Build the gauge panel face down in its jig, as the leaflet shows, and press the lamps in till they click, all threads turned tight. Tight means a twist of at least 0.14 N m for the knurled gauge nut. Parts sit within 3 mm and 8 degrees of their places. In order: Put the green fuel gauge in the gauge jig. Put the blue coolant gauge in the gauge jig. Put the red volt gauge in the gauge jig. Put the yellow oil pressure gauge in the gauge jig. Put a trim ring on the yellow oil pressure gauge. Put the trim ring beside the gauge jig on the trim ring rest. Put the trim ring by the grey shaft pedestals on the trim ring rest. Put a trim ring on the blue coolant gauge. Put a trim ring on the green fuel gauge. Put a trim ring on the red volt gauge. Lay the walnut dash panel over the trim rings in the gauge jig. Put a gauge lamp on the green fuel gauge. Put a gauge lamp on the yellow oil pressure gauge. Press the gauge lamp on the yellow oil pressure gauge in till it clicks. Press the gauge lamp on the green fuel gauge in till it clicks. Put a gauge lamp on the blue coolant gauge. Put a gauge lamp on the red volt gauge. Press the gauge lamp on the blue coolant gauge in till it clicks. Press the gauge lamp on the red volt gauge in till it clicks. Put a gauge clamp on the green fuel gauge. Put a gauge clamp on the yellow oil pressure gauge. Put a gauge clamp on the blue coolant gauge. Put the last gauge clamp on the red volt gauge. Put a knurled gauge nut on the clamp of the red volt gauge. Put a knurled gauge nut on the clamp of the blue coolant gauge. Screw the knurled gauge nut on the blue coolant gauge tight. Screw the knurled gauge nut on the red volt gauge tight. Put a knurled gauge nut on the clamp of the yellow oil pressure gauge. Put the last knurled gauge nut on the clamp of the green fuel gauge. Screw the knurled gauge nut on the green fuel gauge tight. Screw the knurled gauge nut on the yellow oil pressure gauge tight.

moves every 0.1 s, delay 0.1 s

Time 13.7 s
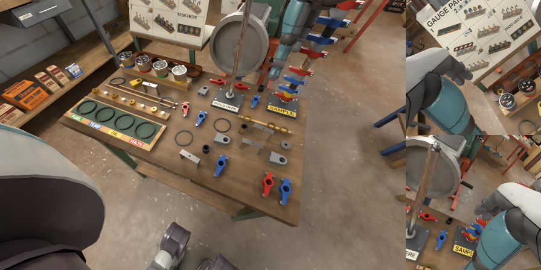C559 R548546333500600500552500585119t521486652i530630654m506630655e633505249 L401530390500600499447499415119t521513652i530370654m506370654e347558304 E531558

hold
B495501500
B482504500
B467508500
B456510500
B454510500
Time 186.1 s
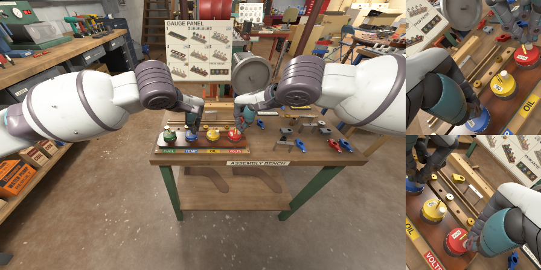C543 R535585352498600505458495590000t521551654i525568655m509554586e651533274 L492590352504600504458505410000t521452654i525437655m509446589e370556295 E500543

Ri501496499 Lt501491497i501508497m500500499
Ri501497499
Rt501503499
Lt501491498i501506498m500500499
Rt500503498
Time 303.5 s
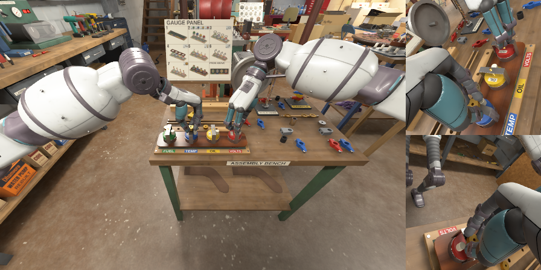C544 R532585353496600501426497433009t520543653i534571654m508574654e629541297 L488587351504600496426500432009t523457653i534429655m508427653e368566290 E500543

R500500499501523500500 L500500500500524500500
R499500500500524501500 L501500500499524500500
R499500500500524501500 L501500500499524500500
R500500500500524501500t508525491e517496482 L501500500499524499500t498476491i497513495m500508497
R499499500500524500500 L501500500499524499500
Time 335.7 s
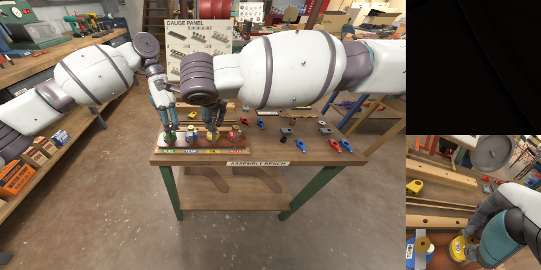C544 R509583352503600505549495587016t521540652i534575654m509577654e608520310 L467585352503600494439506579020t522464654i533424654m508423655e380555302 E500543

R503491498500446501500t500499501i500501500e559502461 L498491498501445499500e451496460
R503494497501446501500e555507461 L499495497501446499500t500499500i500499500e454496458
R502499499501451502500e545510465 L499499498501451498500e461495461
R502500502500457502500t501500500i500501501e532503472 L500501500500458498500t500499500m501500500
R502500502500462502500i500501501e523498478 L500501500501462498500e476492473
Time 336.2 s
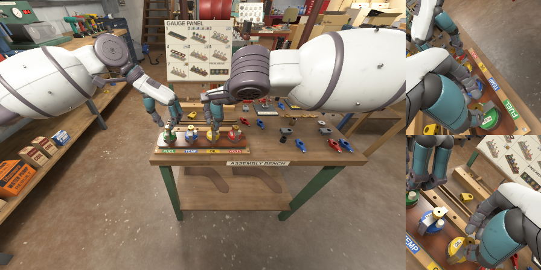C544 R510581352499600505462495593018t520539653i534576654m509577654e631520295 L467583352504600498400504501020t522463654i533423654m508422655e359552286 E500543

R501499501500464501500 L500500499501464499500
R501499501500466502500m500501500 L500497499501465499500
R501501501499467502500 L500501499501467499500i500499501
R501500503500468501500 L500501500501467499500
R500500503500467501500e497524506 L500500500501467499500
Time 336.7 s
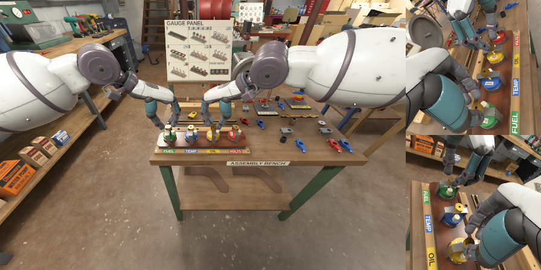C544 R510580352496600503415494553018t521539653i534577655m509578654e638522288 L467583352504600501418504443020t522463654i534422655m509423655e350548276 E500543

R500501501499465500500e491536512 L501499500501465500500
R501501501499464500500 L501499500501463500500t500499500
R501501502499462500500 L501499500501462500500
R500501502499458500500 L501500500501458500500
R499501501499452500500e463513530 L501500500500452500500
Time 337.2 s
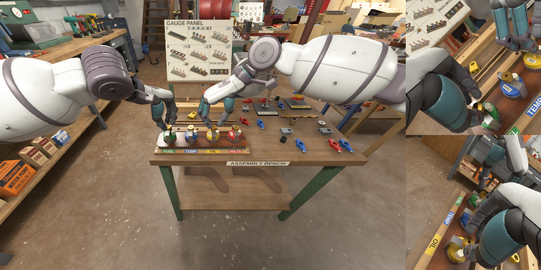C544 R510581353494600500402494483019t521539653i534577655m509578654e630538297 L467583351503600503478504403019t522462654i534422655m509423655e354549280 E500543

R498504502500447499500 L502503500500446501500
R498508502500443499500i500499500e444506537 L502508500500442501500t499499500i500502500e554510551
R498509501499456499500t500503500i500495500m500497500e454504528 L502509500500456502500t499495500i500506500m500504500e544506539
Rt500504500i500494500m500496500 L501505500500481503500t500494500i500507500m500505500e522496519
R500501499500499498500t500504500i500499499m500496500 L500500499500499502500t500499500i500507500m500505500e503492503
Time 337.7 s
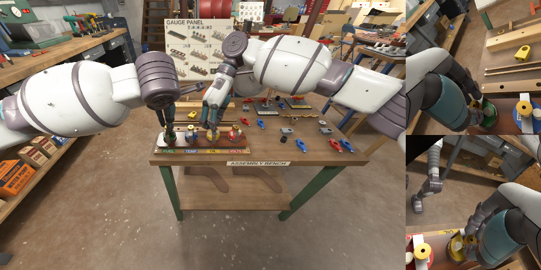C544 R510583352495600496441493420015t521540653i534575655m509576654e610540309 L467586351499600503551503414014t521460654i534427655m509425655e373551297 E500543

R501500499500506498500t500499500i499499499m500495500 L500499498500506501500t500496499i500503499m500501499e496493497
R500501500500508499500m500495500 L500500499500508501500t500492498i499504498m499503498
R500500500500509500500t501504499i499496500m500500499 L500501500500510501500t500488496i499506497m499505497
R501500499500522500500t501510498i499495499m500499499 L500500500500522500500t500486496i499507497m499506497
R501501499500541500500t501513497i499493498m499497498e539498475 L499500499499541500500m500506498
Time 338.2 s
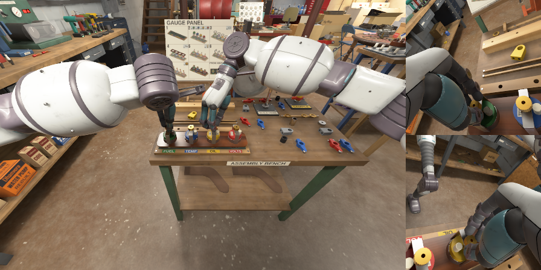C544 R510583353496600496431495428014t521540653i534574655m509574654e613540308 L467586351498600504539504408012t521459654i534428655m509425654e370549296 E500543

R501500498500551501500 L498500499500551500500
R501500498500550501500e545489467 L497500499500551499500e461495456
R500501498500547501500t503510497 L498501500500547499500t501488497i498505499
R500500498500542502500e528482475 L498501501500542498500
R500500498501537502500 L498501501500537498500
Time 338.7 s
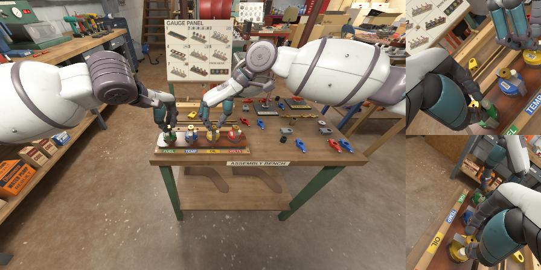C544 R510583353495600500401496511011t520542653i534574655m508573654e635535293 L467586351502600503451504413012t521458654i534428655m509425655e351547276 E500543

R499500499501534501500 L499501501500534499500
R499500499500533501500 L499501501499534499500
R499501498500533501500 L499501501499534499500
R499500498501533501500 L499501501499533499500
R498500499501533500500 L500501501499533499500
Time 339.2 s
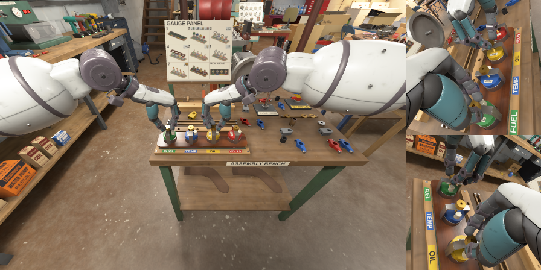C544 R510584352495600503425495566011t520542653i534574655m508573654e639529288 L467586351505600502411505456012t522458654i534428655m509425655e350549275 E500543

R498501499500534500500 L500501501499535500500e517517519
R498501499500538500500 L500502501499539500500
R498500499500541500500 L501502501499542500500
R497501500500545499500e463495531 L501501501499545500500
R497501500500551499500 L501501501499551501500
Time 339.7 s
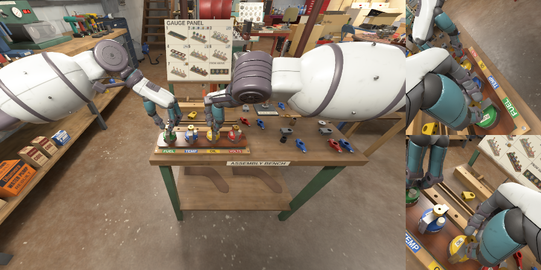C544 R510583352497600504477495597011t520542653i534574655m508573654e633528294 L466585352506600499401506516012t522459654i534429655m509425655e359554284 E500543

R497500500500550498500t502506499i499496499m500498499e446493538 L501501501499551501500t500492498i500503499m500503499
R498501501500541498500t500501500i500499500m500499500e454493530 L502501501499541501500t500499500i500501500m500501500
R498500500500530498500t501500500i500501500m500501500e464488521 L502501501499529501500t500501500i500499500m500499500
R499500500500520499500t501500499 L502501500499520501500
R499499500500503499500i500502500m500501500 L501499500500504501500i500498500m500498500
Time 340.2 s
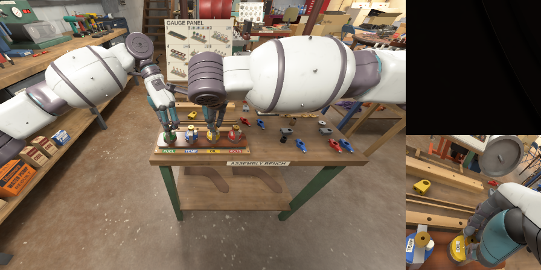C544 R509583352501600505546495589014t519540653i534575655m508574654e612525309 L467585352505600495436507576015t522461654i534428655m509425655e376556300 E500543

R501494500500475499500t500499500m500501500e525493485 L501494500500475501500t499500499m500498500e479496485
R501490499501452499500t500498500i500502500m500502500e549493469 L500490498500452501500t499502499i500495500m500496500e459495468
R502491498501446500500e555501462 L499491497500445500500t499503499m500497500e453495460
R502496498500448501500t501499500i500502500e550508462 L499496497500447499500t500502500i499496500m500499500e457496459
R502500501500453502500e540509467 L499501500500453498500t500499500i500498500m500501500e464494463
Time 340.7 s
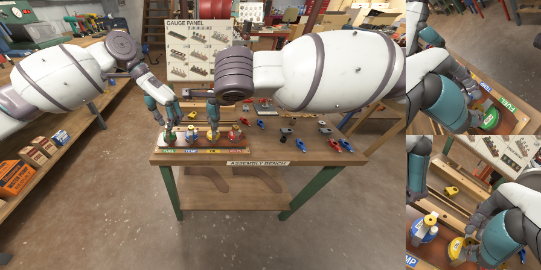C544 R509580352500600505479495598018t519538653i534577655m508577654e629524297 L467583352504600497402504518022t521464653i534422655m509421655e362554288 E500543

R502501502500458502500t502500501m501501501 L500501501501458498500
R502501501500461502500 L500500499501461499500
R501499500500462502500m501501500e515504486 L500499499501463499500t500499500i500501500
R501498501500464502500 L501500499501464499500
R501499502500466501500 L501500499501465499500
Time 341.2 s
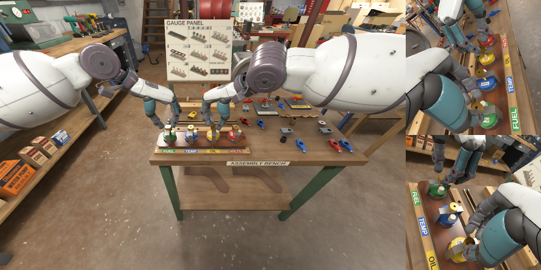C544 R510580352496600503421495561019t521538654i534578655m509578654e639526288 L467583352504600501413504450020t522462653i534422655m509422655e351549276 E500543

R501500502500466501500 L500499500501465499500
R500500502500464501500e491522510 L500500500501464500500
R500500502499463501500 L501500500501463500500
R500501502499461500500 L502500500501461500500
R500501502499457500500e470516526 L501500500501457500500
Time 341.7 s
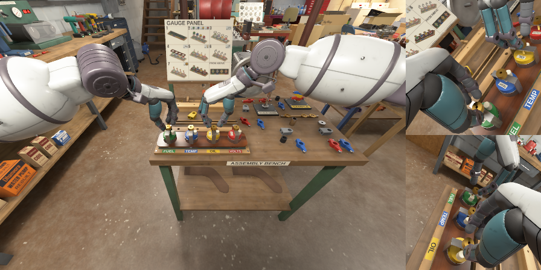C544 R510580352494600501400494507019t521538654i534578655m509578654e636534292 L467583351503600503455504411020t522462653i534423655m509422655e351549276 E500543

R499501502500452499500 L501499500500452500500
R499503501500447499500e453509535 L501502501500447500500
R498508501499443499500 L502508501500442501500
R498510501499454499500t500505500i500496500m500497500e453504529 L502509500500454502500t500496500i500505500m500504500e547507541
Rt500506500i500494500m500495500 Lt500494500i500506500m500505500e524496521
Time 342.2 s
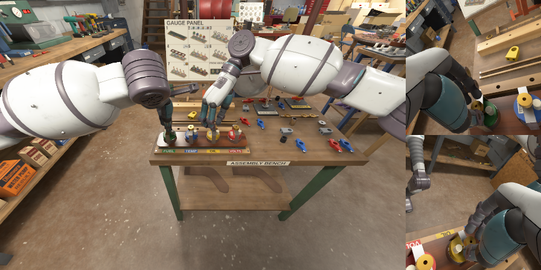C544 R510582353495600497433494426019t521538654i534578655m509578654e616541307 L467585351501600503542503409019t522462653i534423655m509422655e367552293 E500543

R500499499500497499500t500506500i500494500 L500500499500497502500i500507500m500506500
R500498498500505499500t500501499i499499499m500495500 L500498498501505502500t500500499i500507499m500501499
R500500499499508499500t501506498i499497499m499499499 L500500499500508501500t500495498i499503498m500503498
R500501500499509500500t501510497i499496499m499498499 L500501500500509501500t501491497i499504498m500504498
R501500500500520500500t501511497 L500500500500520500500t501487497i498505498m500505498e480494483
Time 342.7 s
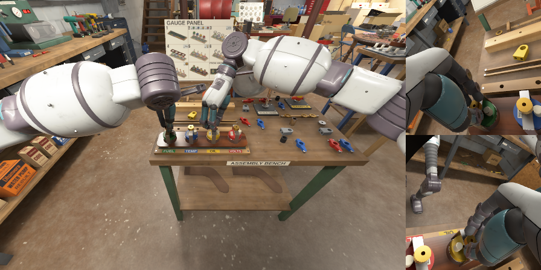C544 R510583353496600496434494425012t521541654i534574655m509573655e612541309 L467586351498600503544504410012t521459653i534428655m509426654e371551297 E500543

R501500499500539500500m500498499 L499500500500539500500t501490498m500504499
R501500498500550500500t502510497i499495498m500497498e547493468 L498500499500550500500t500492498i499504499e455493455
R500500498500550501500t502510497 L498501499500551499500t500491497i499505498
R500500498501547501500t503512497i499495498m500496498e539485469 L499501500500548499500t500490497i499506498m499505498
R500500498501542502500 L499501501500543498500
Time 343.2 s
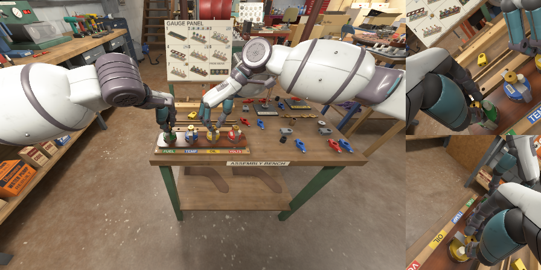C544 R510584353496600499401496487010t520543653i534573655m509573654e628539298 L467586351500600504474504404011t522458653i534428655m509426655e356549282 E500543

R499499498501538502500m500497499 L499501501499538498500
R499500499500535501500e515482485 L499501501499535499500e491496489
R498500499500534501500 L499501500500534499500
R498500499501533501500e504492495 L499501500499533499500
R498500499501533500500 L500501501499533499500
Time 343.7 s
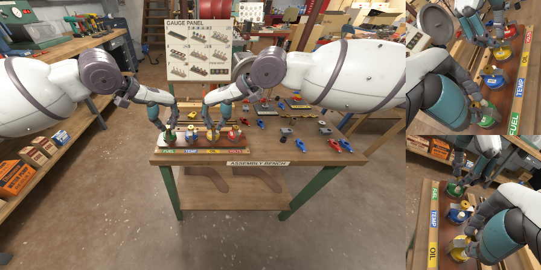C544 R510583352495600502414495551010t520543653i534573655m509573654e638530289 L467586351504600503420505441010t522458653i534428655m508427654e349547274 E500543

R498500499500533500500 L500501501499534499500
R498500499500535500500 L500501501499535500500e513502517
R498500500501538500500t505511497 L500502501499538500500
R498500500501541499500 L501501500499541500500
R497501500500545499500e464496530 L501501501499545501500e533507535
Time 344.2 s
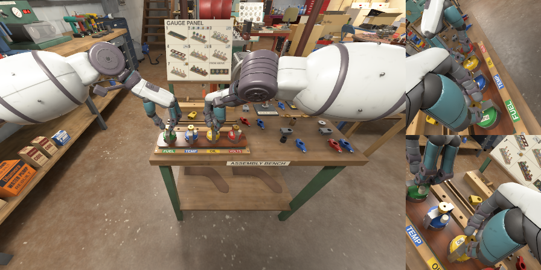C544 R510583352497600504462495592010t520543653i534573655m509573654e635529292 L466585352506600500400506500010t522458653i534429655m508427654e355549281 E500543

R497501501500550499500 L501501501499551501500
R498500501500550498500t502507498i499497499m500498499e448494537 L501501501499551501500t500494498i499503499m500502499e543501540
R498500501500541498500t500501500i500499500m500499500e452495531 L501501501499541501500t500499500i500501500m500501500
R498500501500529498500t500499500i500501500m500501500e463486521 L501501500499529502500t500501500i500499500m500499500
R499500501500520498500e473477513 L501501499500520502500
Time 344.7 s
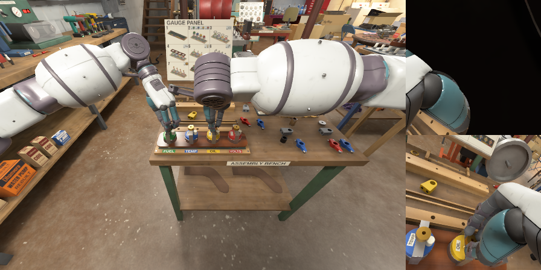C544 R509583352500600505539496592011t520542654i534573655m509573654e615527307 L467585352506600495430508571012t522460653i534428655m508428654e373552298 E500543

R499500500500513498500t501500500i500502500m500501500e481477508 L501500499500513502500i500499500m500498500
Rt501500500i500502500m500502500 L500500500t499500499i500498500m500498500
R500500500500502499500t501498500i500503500m500504500 Lt499501499i500497500m500496500
Rt501497500i500503500 Li500497500m500497500
Rt501497499i500502500 Lt499501500
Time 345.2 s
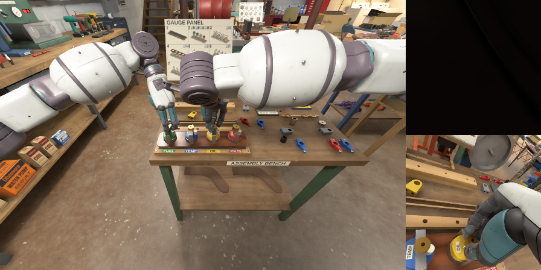C544 R509583352502600505553495585018t520539654i534577655m509578654e608520311 L467585352504600495442507581019t522463653i534425655m508423654e378551302 E500543

R500498500500491500500m500499500 L500498500500491501500
R500494500500468500500t501500500m500499500e534495480 L500494499500469501500
R502491499500450500500e554495466 L499491498500450501500i500499500
R503492498501445500500e557502461 L499492497501445500500t500498500i500498500
R503496498501447501500e551510462 L500497498501448499500
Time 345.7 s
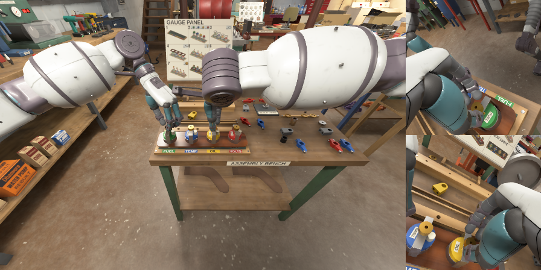C544 R509581352501600505497495600020t521538653i534578655m509577654e624519300 L467583352503600497407504536020t521463653i534424655m508423654e365550292 E500543

R502499500500453502500e541508467 L500500500501454498500m501500500
R502501502500460502500e529499474 L499502500501460498500
R501499502500463502500 L499500499501463499500
R501499500500465501500 L500500498501464499500m500499500
R501499501500466502500 L501498499501466499500e486489483
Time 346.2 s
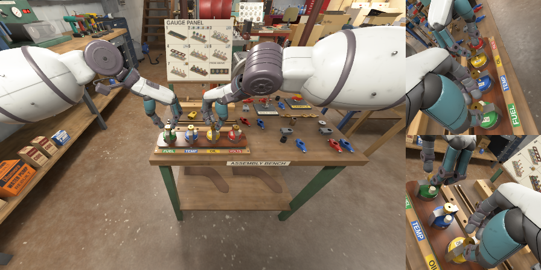C544 R510580352497600504431495572019t521538653i534578655m509577654e638520289 L467583351504600500407504464019t521462653i534422655m509423654e352546277 E500543

R501500502499467502500 L501500500501467499500
R501500503499468501500 L500500500501468499500e495499493
R501500502500467500500e494531509 L500500500501466500500
R500501502500465500500e490539513 L500499500501464500500
R501501501499463501500 L501499500502463500500
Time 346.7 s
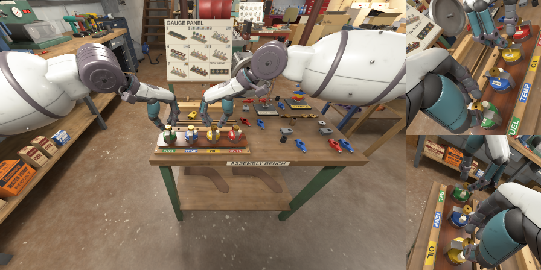C544 R510580352495600502404495527019t521538653i534578655m509577654e638527290 L467583351503600502438503421019t521462653i534422655m509422654e350544275 E500543

R500501502499460500500 L501500500502461500500
R500500502500456500500e468515527 L501500500501456500500
R499501502500452499500 L501500500500452500500
R499506502499447499500e451508535 L502504500500447501500e545504547
R498510501499445499500t500502500i499498500e445506535 L502509500500445502500t500499500i500502500m500501500e553507550
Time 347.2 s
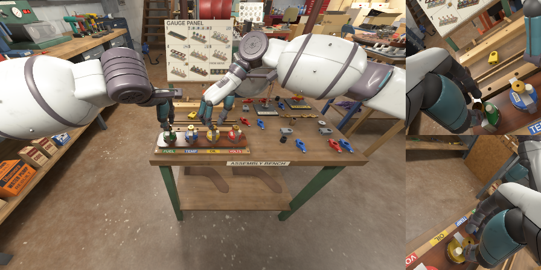C544 R510581353495600498418495443019t521538653i534578655m509577654e619540305 L467584351501600503521503402019t521462653i534422655m509422654e363546290 E500543

R499508501499463499500t500505500i499495500m500496501 L502508500501463502500t500496500i500506500m500504500e539502534
R499503500499487499500t500505500i500495500 L501503500501487502500t500496500e515495513
R500500499500502498500t500499500i500499500m500495500 L500499498500502502500t500501500i500506499m500499500
R500500499500506499500t500503499i500497499m500499499 L500499498500507501500t500499500i500502500m500501500
R500500500500508500500t501508497m500499498 L500500500500508501500t500495499i499504499m500502499
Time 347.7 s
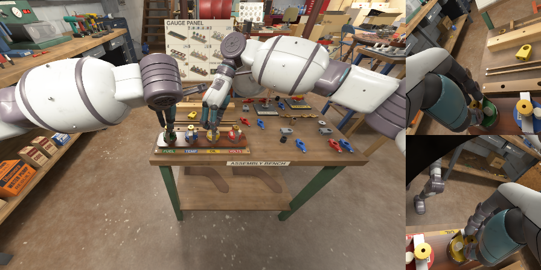C544 R510584353496600496437495422015t521539654i534575655m509574655e611541310 L467586352498600504547504412016t521461653i534427655m509424654e371545298 E500543

R501500500500511500500 L500501500500511501500t501491498i498506498m500504499
R501500499500527500500t501509498i499497499m500498499e527498484 L500501500499527500500t501489497i498507497m500505498e472495476
R501500498500545500500t502508498i499496499m500497499 L499500499499545500500
R501499497500551500500t502509498i499495498e547492467 L498500498500552500500
R500499497500548501500t503510498m500497499 L498501499500549499500
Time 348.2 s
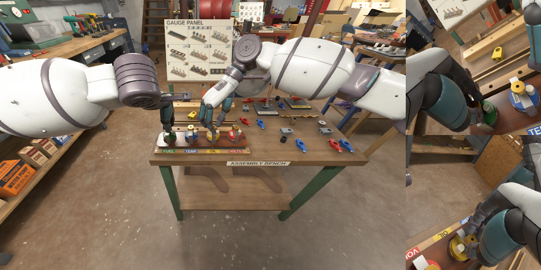C544 R510584353496600498408496460012t520542653i534575655m509574654e621540303 L467586351498600503501503400012t522459653i534428655m509425654e361544289 E500543

R499499498500544502500m500496499e534485472 L498501500499544498500e473497467
R499499499501540502500i499496499 L498501501499540498500
R499499498501536502500 L499501501500536498500
R499500498501533501500e512483487 L499501501500534498500
R499500499500533501500 L499501501499533499500
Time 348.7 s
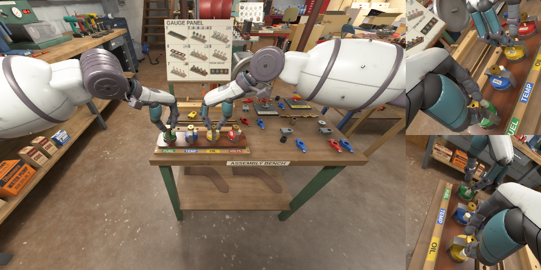C544 R510583352495600501405495532011t520543653i534574654m509574654e637532291 L467586351502600503434504425012t522459653i533428654m509425654e349543275 E500543

R498500499500533501500e505494495 L499501501499533499500
R498500499501533501500 L500501501499533499500
R498500499501533500500t504510497 L500501501499533500500t499490497e512515514
R498500499500535499500 L500501501499536500500
R498500500500539499500 L500501501498539500500
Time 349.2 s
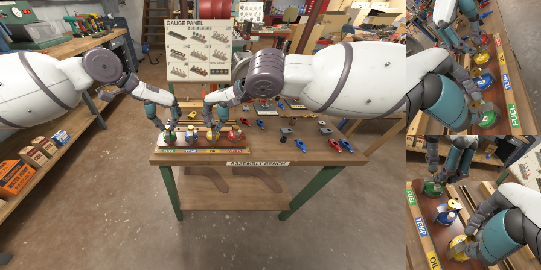C544 R510584352496600504440495580010t520543653i534574654m509574654e638529289 L467586352505600501403505475012t522459653i533428654m509426654e351546277 E500543

R497500500501542500500e473496524 L501501501498542500500i500504499
R497501500501546499500 L501501501499546501500
R498500501500551499500e452493537 L501501501499552501500
R498500501500549499500t502505499i499498500m500498499 L502501501498549501500t500495499i499502500m500502500
R498500501500539498500t499500500i500499500m500499500e456491528 L502501501498539501500t500501500i500499500m500501500
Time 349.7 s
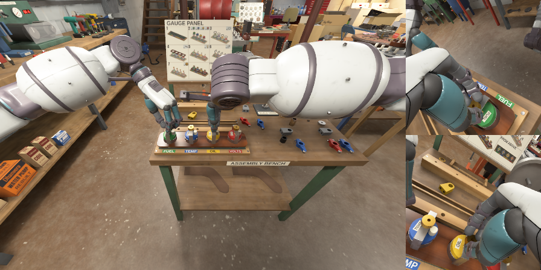C544 R510583352499600505517496598010t521543653i534574654m509574654e624527302 L466586352505600497416506554012t522459653i534429654m509426654e366552293 E500543

R498500501500527498500t500499500i500501500m500501500e467487519 L502501500499527502500m500499500
R499500501500518498500 L501501499500518502500t499500500i500499500
R500498500500498498500t501500500i500502500m500502500 L501498499500498502500t499500500i500498500m500498500
R501492500500469499500t501499500i500502500e531495481 L501492500500469501500m500498500
R502490499500450500500t501498500i500502500m500503500e552496466 L500491498500449501500t499500499i500498500m500499500e457496466
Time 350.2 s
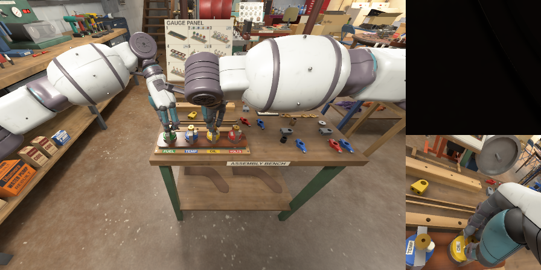C544 R509583352502600504541495591015t520540653i534575654m509576654e611524309 L467585352504600495432506573017t522462654i534427655m509424654e377552301 E500543

R503492497501446500500m500502500e555503461 L499493497500445500500e454494460
R502497498501448501500m500501500e548508463 L499497498501449499500i500497500e459494460
R502500501500453501500i500501500 L499500500501454498500i500497500m500499500
R502501502500458502500 L499501500501459499500t500499500
R501501501500461502500e520505482 L500501499501461499500e478489475
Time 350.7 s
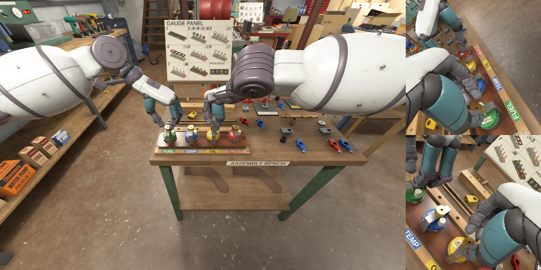C544 R510581352499600505454496589018t521539653i534577654m509578654e633525293 L467583352504600499400504493019t522462653i534423654m509423654e357549284 E500543

R501500501500464502500 L501500499501463499500
R501498501500465501500 L500499499501464499500
R501500502500466501500 L500500499501465499500
R501500503500465501500 L500500500501465499500
R501501502499464501500 L500500500501464500500
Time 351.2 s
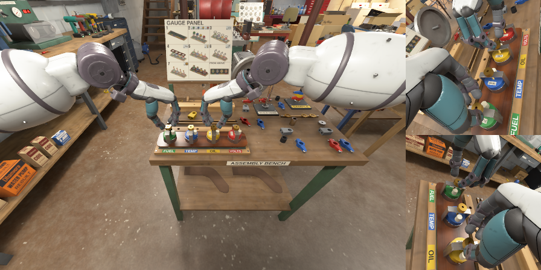C544 R510580352496600503410495543018t521539653i534577654m509578654e639527289 L467583351504600501425504434019t522461653i534423655m509423654e350544275 E500543

R500500502499462501500 L500499500501462500500
R500501502499460500500 L501500500501460500500
R500501502500457500500 L501500500501457500500
R499500502500453500500e462513530 L502500500501453501500
R499504501499448499500 L502503501501448501500
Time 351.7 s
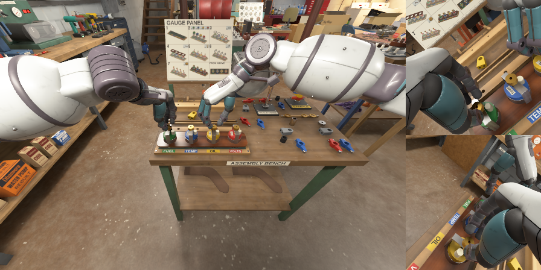C544 R510580352494600500404494473018t521539653i534577654m509578654e630537297 L467583351502600503487503401019t522461653i534423655m509423654e354545280 E500543

R498508501499443499500t500501500e444506537 L502508501501443501500t500501500m500499500e553508550
R498511501499456499500t500504500i500497500m500496500e455504528 L501509500501456502500t500497500i500504500m500503500e544505539
Rt500505500i500496500m500495500 L501504500i500505500e522496520
R500500499500499498500t501500500i500495500m500495500 L500499499500498502500t500496500i500505500m500504500e503492504
R500499498500506499500t501502499i499499499m500500499 L500498498500505501500t500502500i500505500m500504500e496494497
